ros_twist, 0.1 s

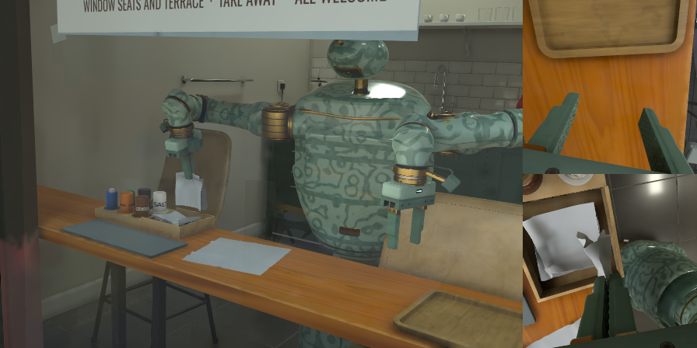R 278 -454 160, -25 5 -97, -95 16 25, 2. L 553 203 141, 1 -1 -100, 86 -51 1, 60. Base. Camera 1668 348 474, -91 -38 -19, -39 92 4

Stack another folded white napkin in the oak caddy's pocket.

right_twist: {linear: {x: -0.128, y: -0.055, z: -0.036}, angular: {x: 0.00, y: 0.09, z: -0.04}}
right_gripper: {position: 0.005}
left_twist: {linear: {x: 0.000, y: 0.000, z: 0.000}, angular: {x: 0.00, y: 0.00, z: 0.00}}
left_gripper: {position: 0.060}
cmd_vel: {linear: {x: 0.000, y: 0.000}, angular: {z: 0.00}}
